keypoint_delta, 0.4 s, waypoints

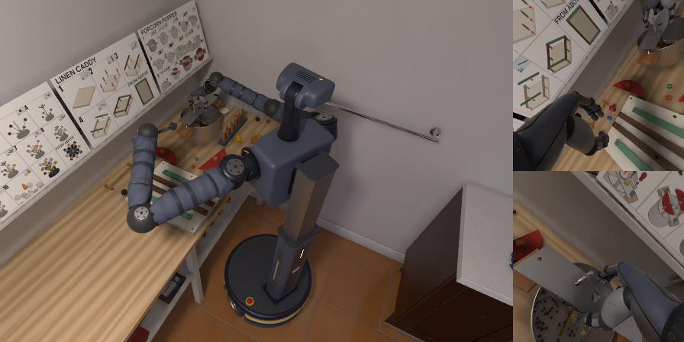R -237 1063 1377, 0 100 0, -91 1 42, 62, tips 16 7 125, 24 84 125, 6 84 125, -10 43 56, -22 42 51. L -381 966 929, 0 100 -1, 58 0 -82, 33, tips 14 -23 124, 23 -70 125, 6 -71 125, -10 -40 66, -22 -39 60. Base. Camera 2090, 5 75 66, 100 -7 0

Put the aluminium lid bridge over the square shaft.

R501516502483501506510500492t502537493i498480497m499483497r500500500l500500500 L500500500503500496498500503t500501500i500500500r500500500l500500500 B500500500
